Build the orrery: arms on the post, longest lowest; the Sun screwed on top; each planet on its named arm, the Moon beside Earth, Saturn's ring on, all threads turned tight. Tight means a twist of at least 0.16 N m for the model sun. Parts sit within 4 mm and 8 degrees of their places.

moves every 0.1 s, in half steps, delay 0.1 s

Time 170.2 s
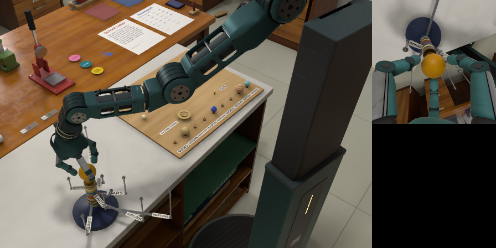C543 R426739452524597501597476505059t500462652i532519653m467519652e492673471

Rt500505500m504498500
Rt500505500i495497500m505497500
Rt500502500i496498500m504498500
Rt500504499i494497498m507496498
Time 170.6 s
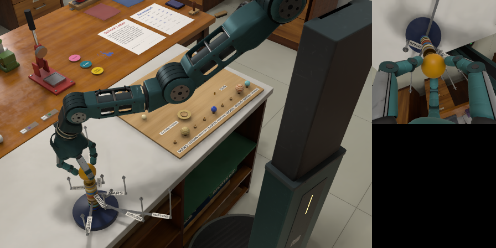C543 R426739452524597501597476505048t500467653i527516653m472516653e492673471

Rt500510496i487493494m513492494
Rt500516494i481489491m519489491
R501500502500504500500
R501500502500522500500
R501500502500544500500i483490492
R503500503500570500500
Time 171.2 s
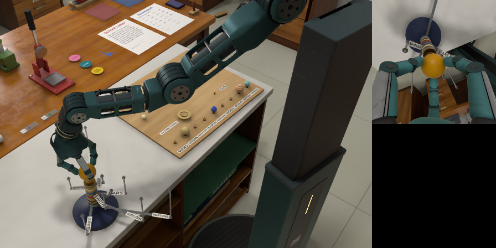C543 R426739452524597500597476498043t500469652i525515652m475515652e492673471

R503502503500592500500
R504502505500602500500
R505502503500604500500
R504502502502604499500
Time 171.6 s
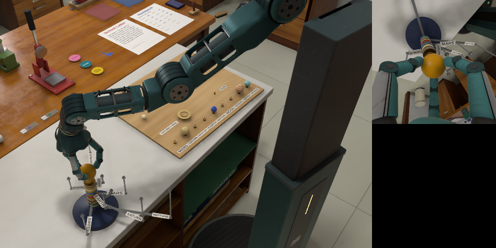C543 R426739452519597485578476442043t500469652i525514652m475515652e491672471

R506502500502604499500
R506502500500602500500
R506502500500602500500
R504502499499604498500
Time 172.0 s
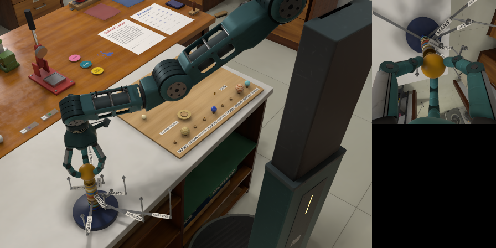C543 R426739452503597476515476404043t500469652i525514652m475515652e489669470

R504502499499604498500
R504502499499604498500
R503502497499604498500
R503502497499604498500
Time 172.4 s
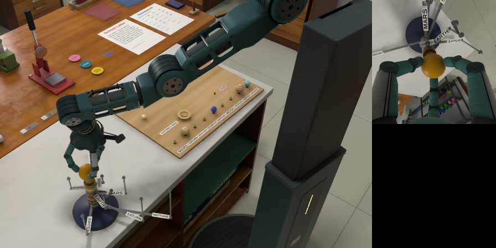C543 R427739452485597480444475421043t500469652i525515652m475515652e487665469

R502502496499602498500i484489493m517489492
R500502497499602498500i484489493m517489492
R500502497498604501500i484489493m517489492
R500502497498604501500i484489493m517489492
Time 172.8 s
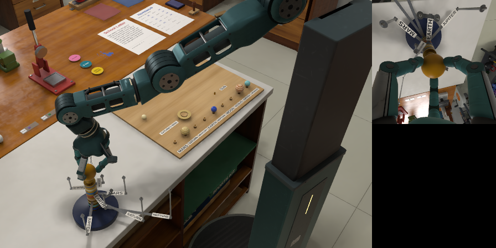C543 R427739452476597496405476482043t500469652i525515652m475515652e485662470

R499502498497604500500i484489492m517489492
R499504498497604500500i484489492m517489492
R497502500498604501500i484489492m517489492
R497502500498606501500i484488492m516489492
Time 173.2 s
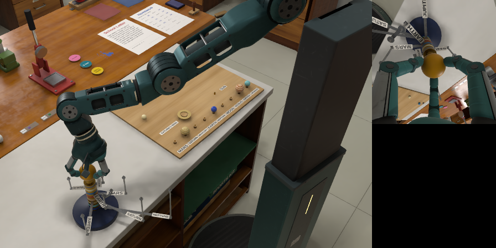C543 R427739452480597514419475553043t500469652i525515652m475514652e486666471

R497502500498606501500i484488493m516489493
R496502501498604501500i484488493m516489493
R497504503498604501500i484488493m516489493
R497502503498606501500i484488493m516489493
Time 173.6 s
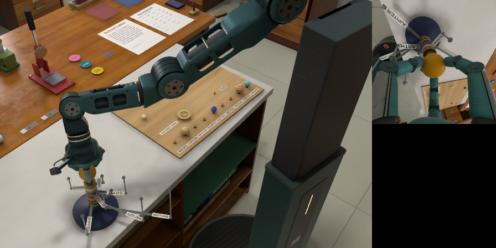C543 R427739451495597524479475595043t500469652i525515652m475514652e489669472

R497502503498606501500i484488493m516489493
R498504504501604502500i484488493m516489493
R498504504501600502500i484488493m516489493
R500504506500582503500i484488493m516489493
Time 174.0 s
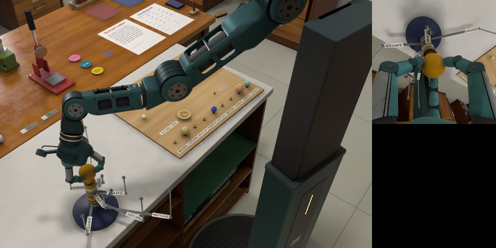C543 R426739451514597521552475582043t500469652i525515652m475514652e491672472

R501502504500560503500i484488493m516489493
R501502504501532502500i484488493m516489493
Ri485488493m516489493
Ri485488493m516489493
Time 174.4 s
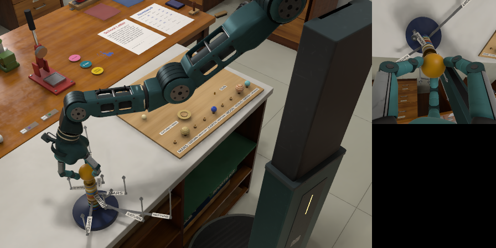C543 R426739452521597512583476550043t500469652i525515652m475514652e492674472

R501504502500500500500i485488493m516489493
Ri485487493m516489493
Ri485487493m516489493
R500500500i485487493m516489493
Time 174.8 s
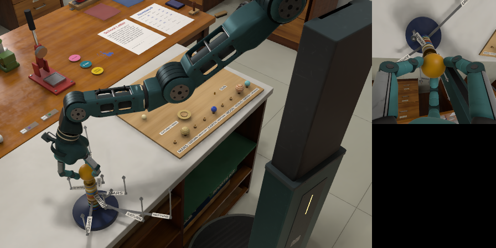C543 R426739452521597512583476550043t500469652i525515652m475514652e492673472

Ri485487493m516488493
Ri485487493m516488493
Ri485487493m516488493
R500500500500500500500i485487492m516488492
Ri485487492m516488492
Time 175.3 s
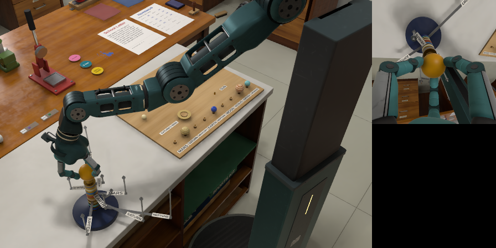C543 R426739452521597512583476550043t500469652i525515652m475514652e492673472

Ri485487493m516488493
Ri485487493m516488492
Rt500513495i486488493m514489493
R501500502t500506498i494494497m507495497
R503502503500498500500t500499500i501500500m500500501
R501504502500488500500m499500500
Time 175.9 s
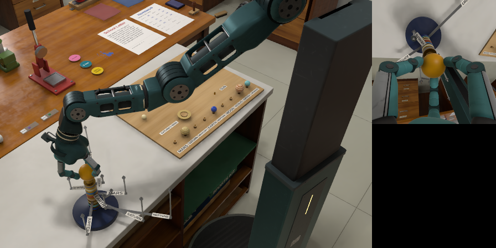C543 R426739452521597512583476550044t500468652i526515652m475515652e492673472

R501504502500476500500t500499500i501501500m499501500
R503504500500456500500t500498500i502501500m498501500
R503502500500436500500t500496500i503502500m497502500
R503500500500416500500t500495500i505503500m495503500
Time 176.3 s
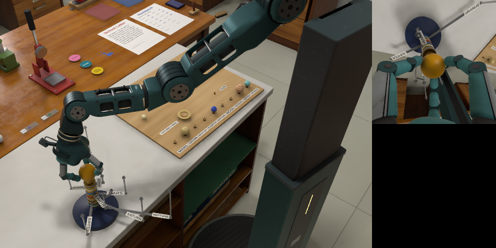C543 R426740452517597517568475569050t500465652i528516652m472516652e491673472

R502498499500402500500t500496500
R503498497498396501500t500499500
R504498499498394501500t500501500
R501500502500394500500
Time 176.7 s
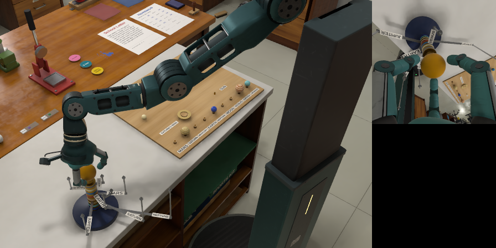C543 R427740452501597524506476597059t500461652i532519652m468518652e490672473

R501500502500394500500
R501500502499394498500
R501500502500394500500
R503498503500394500500
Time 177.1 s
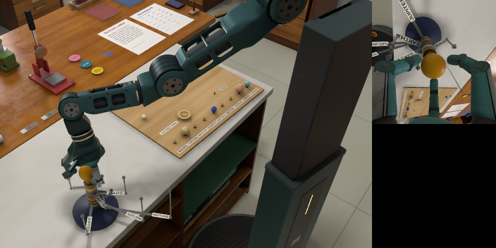C543 R426740452483597518435476572059t500462652i533519652m468519652e487668472

R503498503502394499500
R501498502502394499500
R501500502500394500500
R500500503500394500500
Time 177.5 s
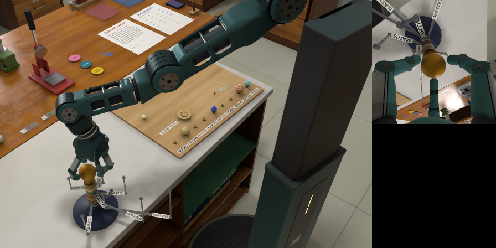C543 R427740452476597501403475504059t500462652i533519652m468519652e485663470

R500500503500394500500
R498498501500394500500
R498500501500394500500
R498500501500394500500
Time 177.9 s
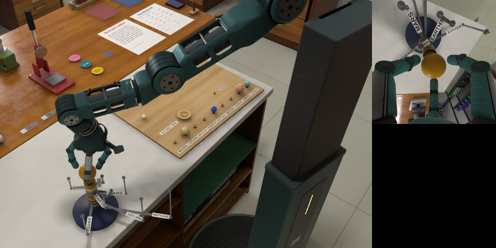C543 R426739452482597483429475434059t500462652i533519652m468519652e485663469

R500500500500394500500
R497500500500394500500
R497500500501394502500
R499500498501394502500
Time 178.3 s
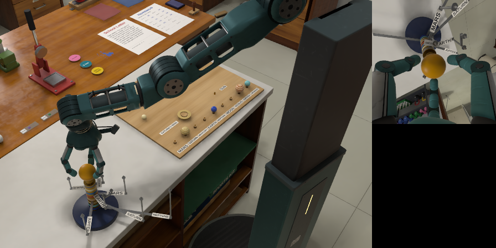C543 R426739452499597475498475403059t500462652i533519652m468519652e488667469

R499500498500394500500
R499500498500394500500
R499500498500394500500
R499500498501394502500
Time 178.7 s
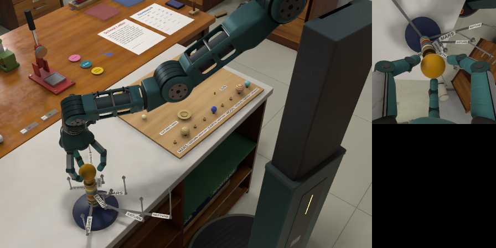C543 R426739452517597482567475430059t500462652i533519652m468519652e490671470

R499500498501396502500
R499500498500408500500
R499500498500428500500
R500500500498456501500
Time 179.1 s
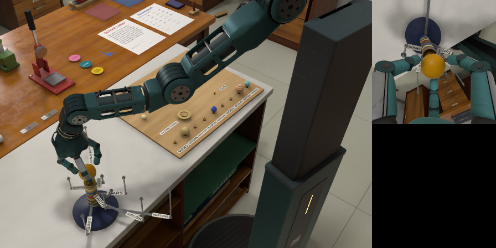C543 R426739452524597498597476492059t500462652i533519652m468519652e492673471

hold
hold
R501498502500500500500
hold
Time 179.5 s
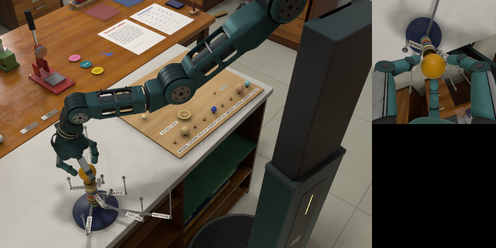C543 R426739452524597501597476505059t500462652i533519652m468519652e492674472

R500500500t500503500i497498500m503498500
Rt500509500i492496500m504498500
Rt500509500i496498500m504498500
Rt500501500i496498500m504498500
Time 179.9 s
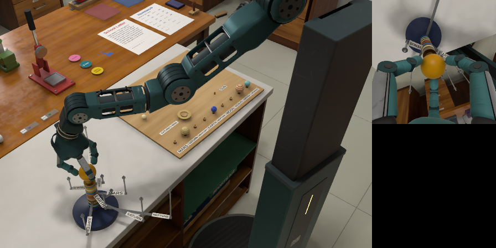C543 R426739452524597501597476505050t500467652i528516652m470517652e492674472

Rt500498500i497498500m504498500
Rt500503499i498499499m502499499
Rt500511497i492495497m508495497
Rt500517495i485491494m515491494
R500500500500506500500t500518494i482489492m518489492
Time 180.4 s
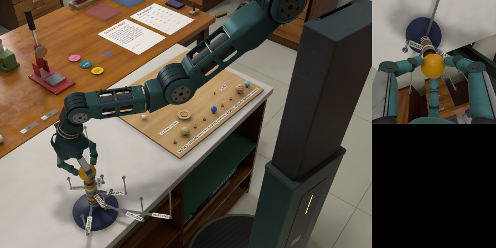C543 R426739452524597501597476505047t500467652i526515652m473516652e492674472

R501500502500524500500i483490493
R503500503500546500500m517490493
R503500503502574499500i484490493
R503502503502594499500i484490493
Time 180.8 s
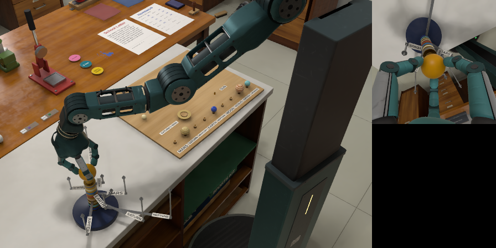C543 R426739452523597497596477488044t500468652i525514652m474515652e493674471

R503502503500602500500
R504500502500604500500
R504502502500604500500
R503502500502602499500i484489493m516489493
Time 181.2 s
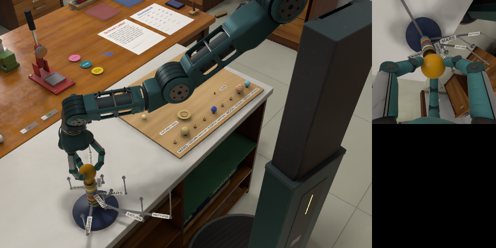C543 R426739452515597482563476426044t500468652i525514652m474515652e491671470

R503500500502602499500i484489493m516489493
R503500500500604500500i484489493m516489493
R503502500500604500500i485489493m516489493
R502502499500604500500i485489493m516489493
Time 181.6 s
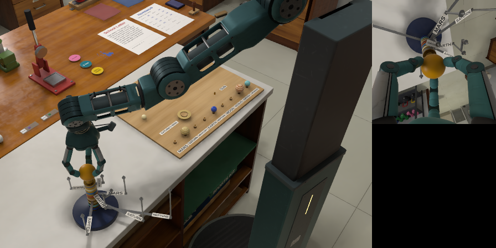C543 R426739452498597476494476403044t500469652i525515652m474515652e488667469

R502500499500604500500i485489493m516489493
R502500499500602500500i485489493m516489493
R500502497500602500500i485489493m516489493
R500502497498604501500i485488493m516488493
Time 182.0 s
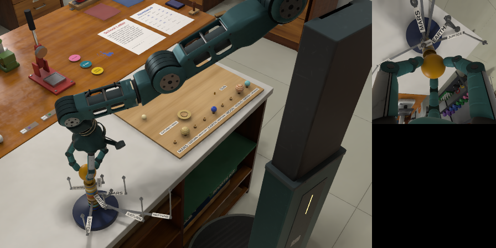C543 R427739452482597485428477434044t500469652i525515652m474515652e485661469

R499500498498604501500i485488493m516488493
R499500498498604501500i485488493m516488493
R499502498500604500500i485488493m515488493
R497502500498604501500i485488493m515488493
